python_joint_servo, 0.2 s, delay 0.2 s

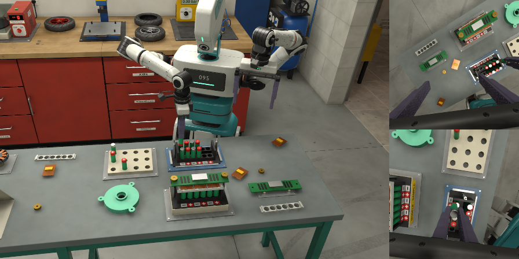R joints 128 15 -112 94 -54 79 -44, 423 -35 176, 0 0 -100, -93 -38 0, 20. L joints 155 28 -133 70 141 -107 28, 437 250 395, 0 0 -100, 0 -100 0, 128. Torso joints 337. Base. Camera 1633 279 1094, -80 -17 -58, -23 97 4
right.servo_j([2.226, 0.259, -1.957, 1.632, -0.944, 1.381, -0.774])
right.gripper.move(0.020)
left.servo_j([2.703, 0.483, -2.319, 1.218, 2.466, -1.870, 0.491])
left.gripper.move(0.128)
torso.move(0.337)
base.move(0.000, 0.000, 0.000)

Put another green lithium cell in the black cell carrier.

right.servo_j([2.229, 0.043, -1.906, 1.589, -0.893, 1.319, -0.617])
right.gripper.move(0.012)
left.servo_j([2.702, 0.481, -2.318, 1.214, 2.467, -1.871, 0.490])
